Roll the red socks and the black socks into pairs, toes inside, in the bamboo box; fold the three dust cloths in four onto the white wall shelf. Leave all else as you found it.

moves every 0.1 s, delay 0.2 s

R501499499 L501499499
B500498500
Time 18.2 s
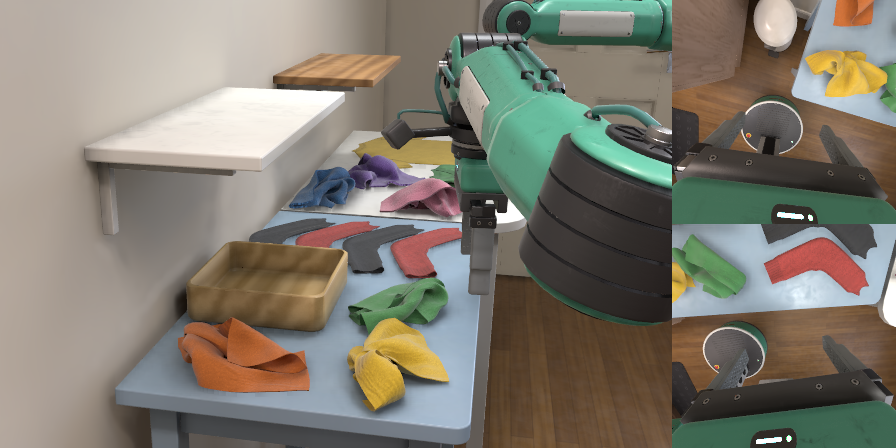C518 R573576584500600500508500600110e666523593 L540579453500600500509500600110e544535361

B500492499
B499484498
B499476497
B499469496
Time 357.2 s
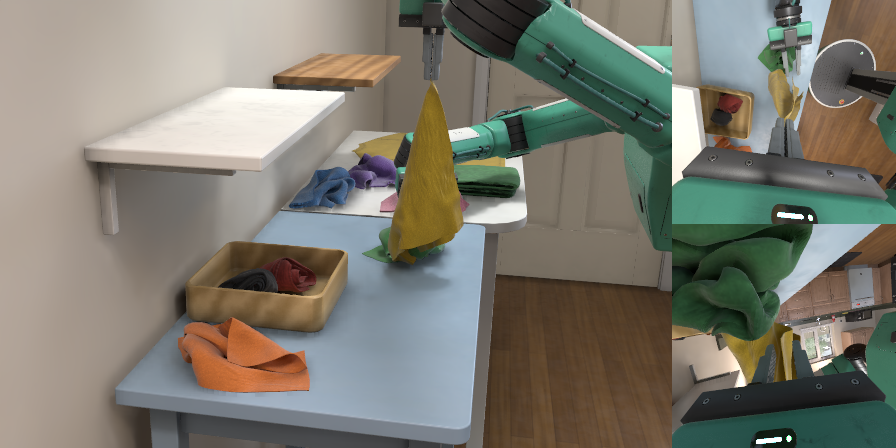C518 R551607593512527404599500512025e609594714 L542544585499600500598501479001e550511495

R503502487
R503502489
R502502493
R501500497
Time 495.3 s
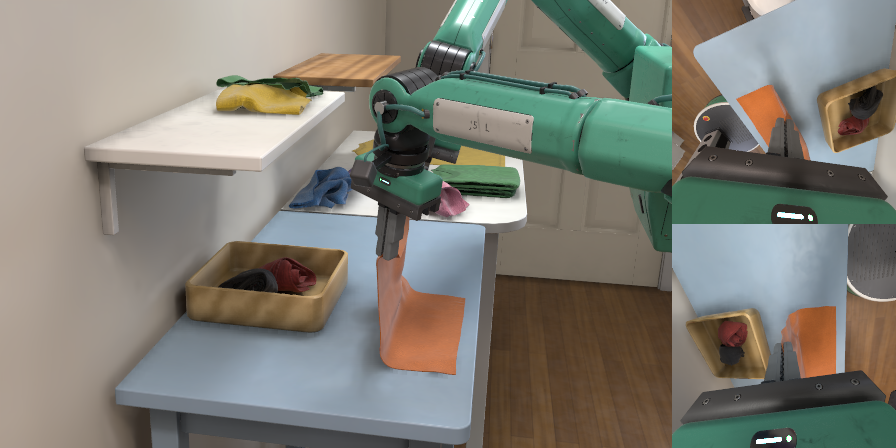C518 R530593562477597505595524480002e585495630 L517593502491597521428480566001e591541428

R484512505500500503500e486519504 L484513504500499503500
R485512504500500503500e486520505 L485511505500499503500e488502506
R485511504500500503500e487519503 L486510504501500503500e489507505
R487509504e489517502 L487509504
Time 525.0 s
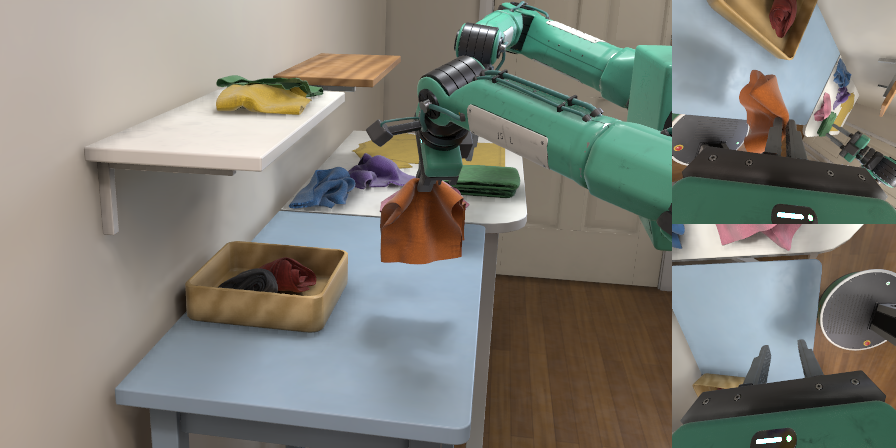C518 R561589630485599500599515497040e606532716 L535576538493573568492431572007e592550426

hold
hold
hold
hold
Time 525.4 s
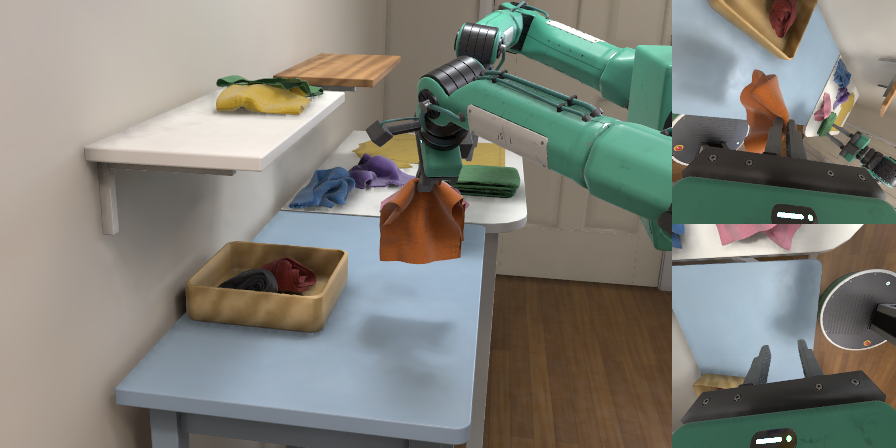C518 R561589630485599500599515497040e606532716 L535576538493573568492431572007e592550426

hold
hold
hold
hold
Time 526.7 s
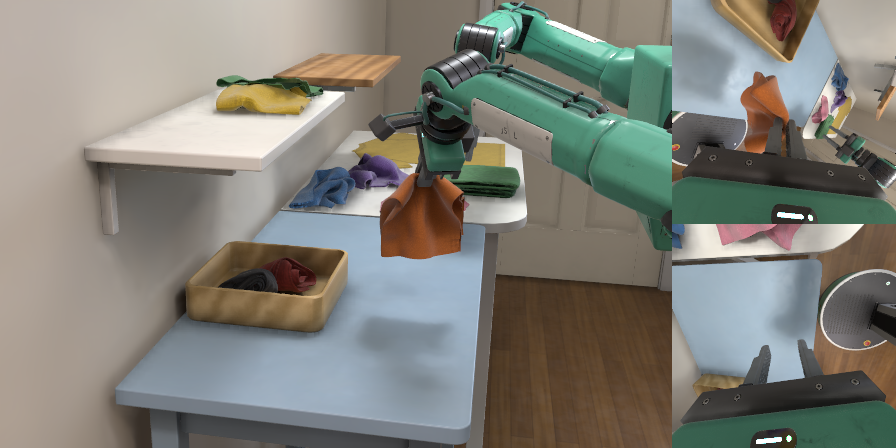C518 R561589630485599500599515497040e606532716 L534567533484573567483431571007e596550424

L494461481501484501500
L493463482501483501500e506494499
L492464482500483500500e503490500
L492464483500483500500
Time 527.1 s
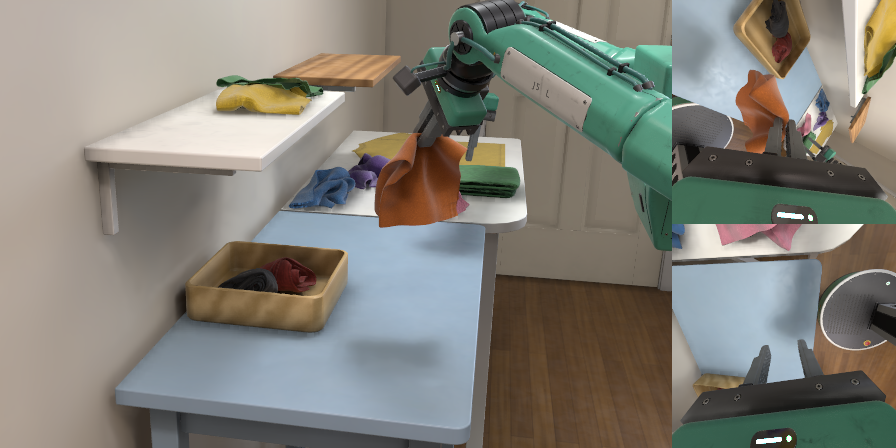C518 R561589630485599500599515497040e606532716 L532554526470572563469431565007e600549423

L492466485500484500500
L491467485500484501500
L489466484500484501500
L487465484500484501500
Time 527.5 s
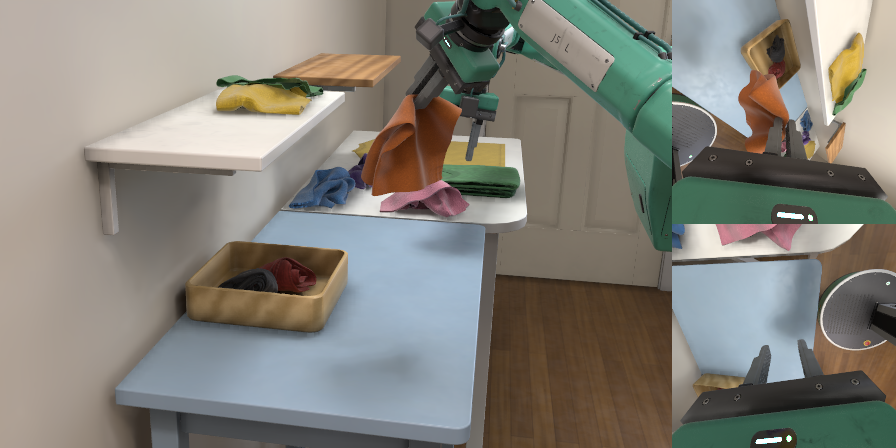C518 R561589630485599500599515497040e606532716 L528539518456572554454431555007e599545423

L484464484500484501500
L481465485500484501500
L478467486501484501500
L476471489500484501500
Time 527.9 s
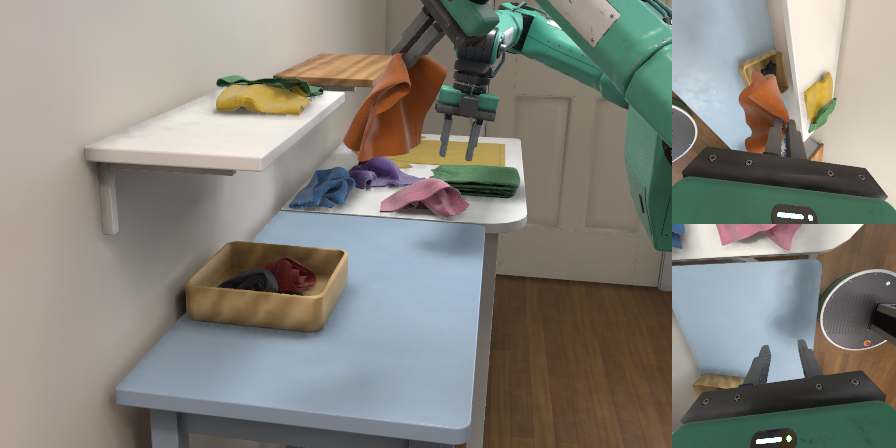C518 R561589630485599500599515497040e606532716 L521525511444571542443430543007e595539426

L475477492500484501500e486479513
L473484496500484501500e487480513
L469491500500488501500
L465495503500492501500
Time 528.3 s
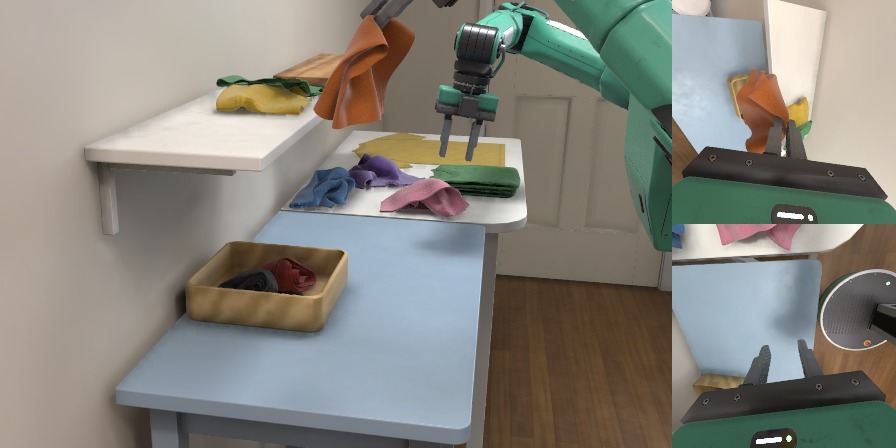C518 R561589630485599500599515497040e606532716 L509515507436571529435429528007e589531431

L458498505500494501500
L454498505500494501500
L452498505500494501500e478486522
L453497505500494502500e479486523
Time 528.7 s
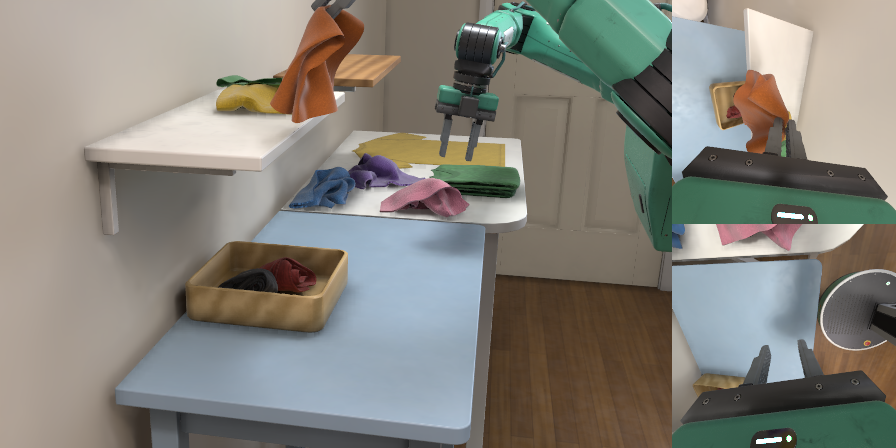C518 R561589630485599500599515497040e606532716 L492514508433571522433429521007e580526439

L458497505500494502500
L463498505500494502500
L469500504
L474501504
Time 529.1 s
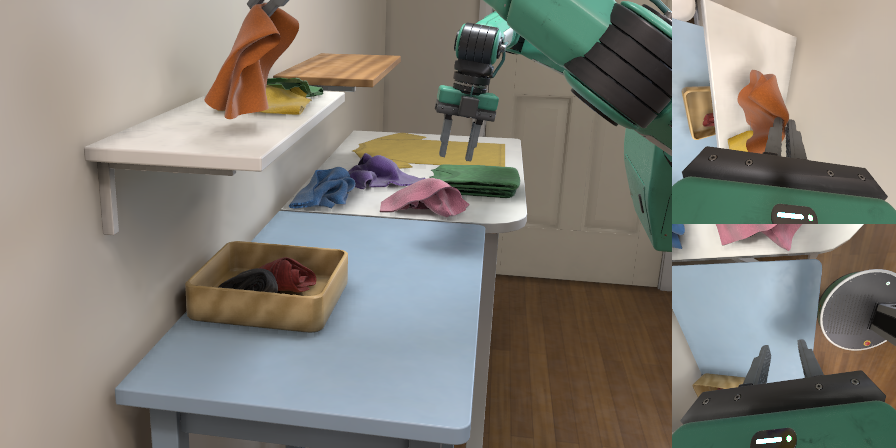C518 R561589630485599500599515497040e606532716 L471514510430570515432428514007e572521448

L478503503
L481504504500500502500
L484506504e492500509
L487507504e494500507
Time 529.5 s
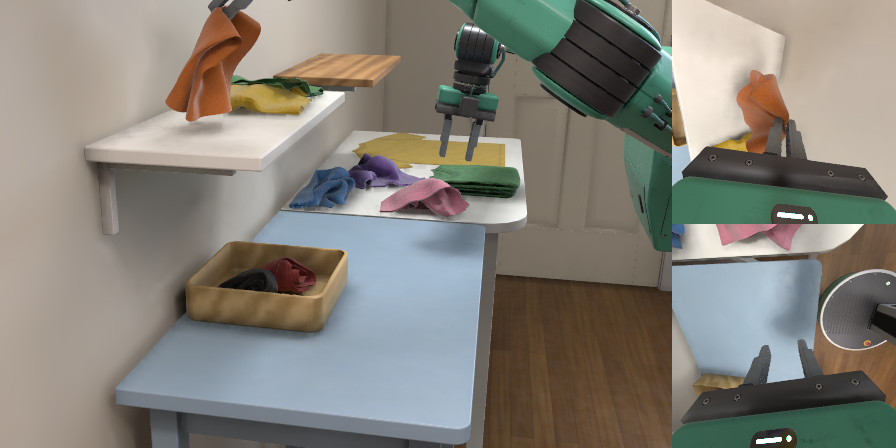C518 R561589630485599500599515497040e606532716 L461516512429569515433427514007e567521453

L494503502
L499500502
hold
hold
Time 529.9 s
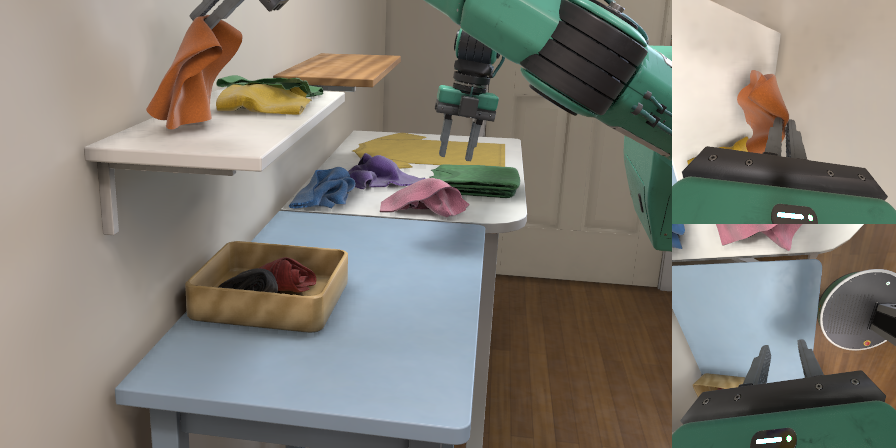C518 R561589630485599500599515497040e606532716 L458517512429568515433427514007e565521455

hold
hold
hold
hold
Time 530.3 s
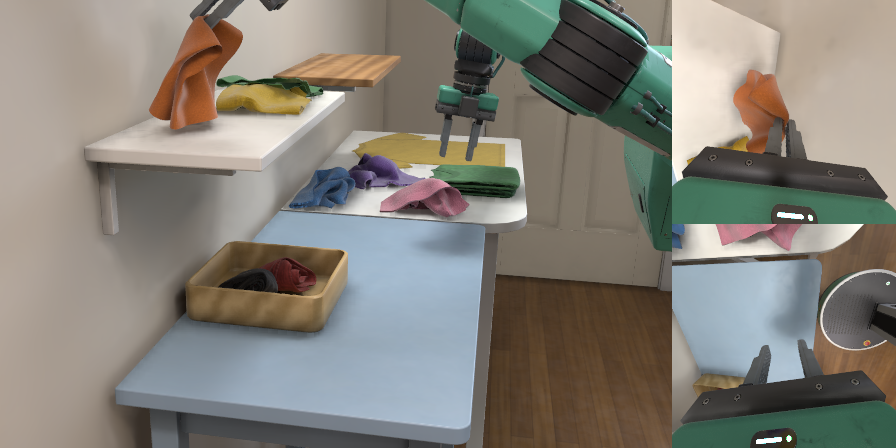C518 R561589630485599500599515497040e606532716 L458517512429568515433427514007e565521455

hold
hold
hold
hold
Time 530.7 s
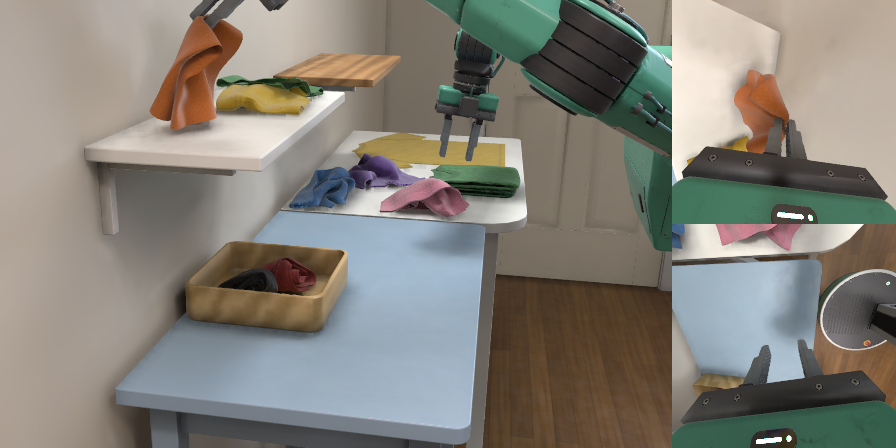C518 R561589630485599500599515497040e606532716 L458517512429568515433427514007e565521455

hold
hold
hold
hold
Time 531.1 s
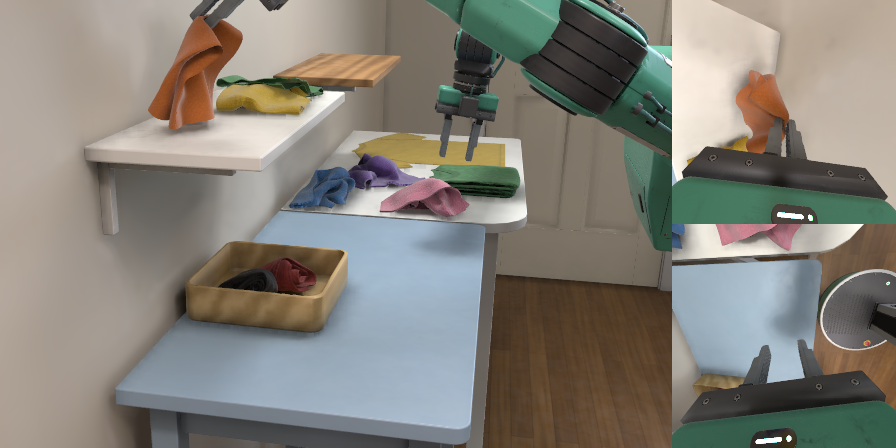C518 R561589630485599500599515497040e606532716 L458517512429568515433427514007e565521455

hold
hold
hold
hold
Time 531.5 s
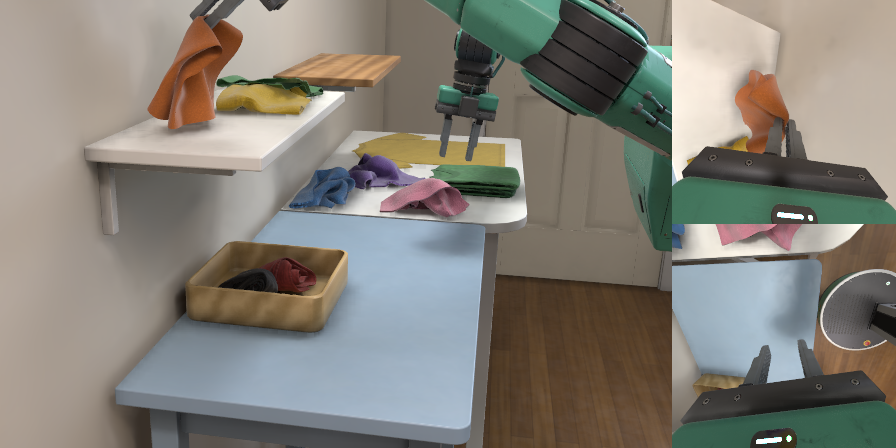C518 R561589630485599500599515497040e606532716 L458517512429568515433427514007e565521455

hold
hold
hold
hold
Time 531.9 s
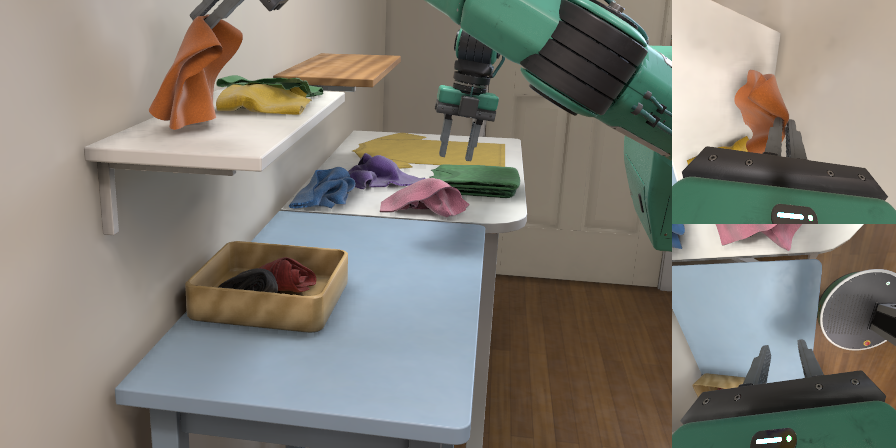C518 R561589630485599500599515497040e606532716 L458517512429568515433427514007e565521455

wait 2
L494500502501500501500
L488502503501500502500
L488504503500500503500
L493504503500500503500
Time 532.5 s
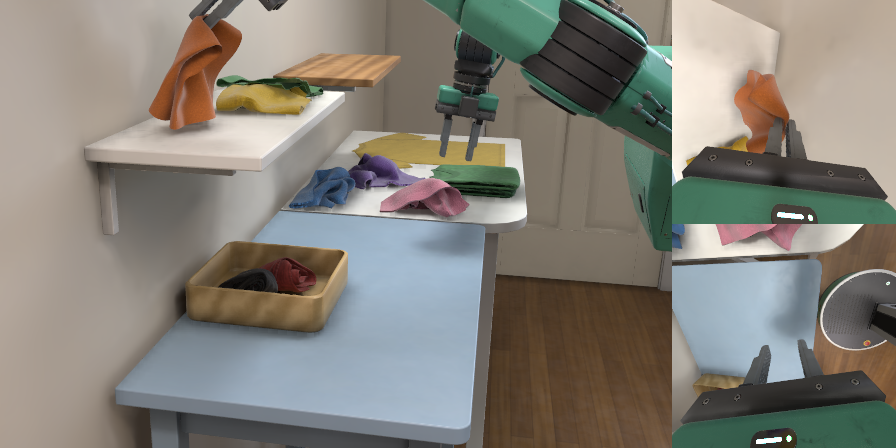C518 R561589630485599500599515497040e606532716 L455518513428567516434426513007e564521456

L500505501
L505506499501500502500
L509508498
L511510498500500501500
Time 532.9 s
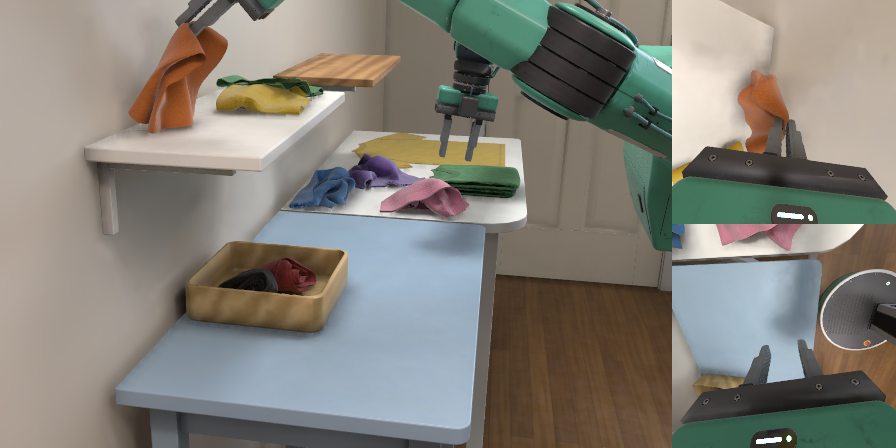C518 R561589630485599500599515497040e606532716 L454520514426565516436424513007e564523455

L512510498
L514510498499500498500
L516509497
L518510497500500498500e508502491
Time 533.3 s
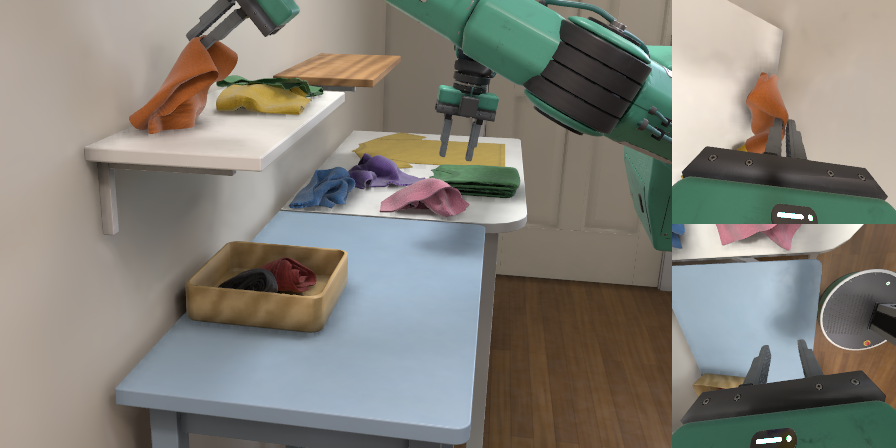C518 R561589630485599500599515497040e606532716 L458525513425565516437424513007e567526451

L518510497500500497500
L518510497499500497500
L517511497499500496500
L516512497499500495500
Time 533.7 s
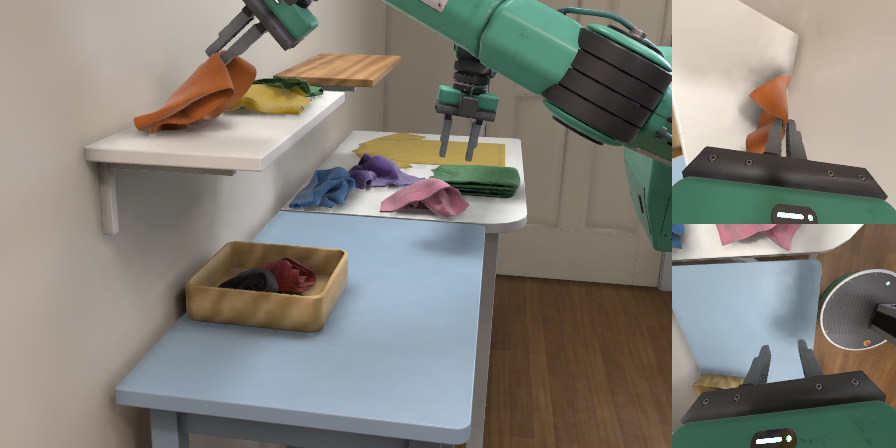C518 R561589630485599500599515497040e606532716 L465530511428568515434427514007e570527446

L515513498499500495500
L515513498499500495500
L514513498499500494500
L513512498499500494500
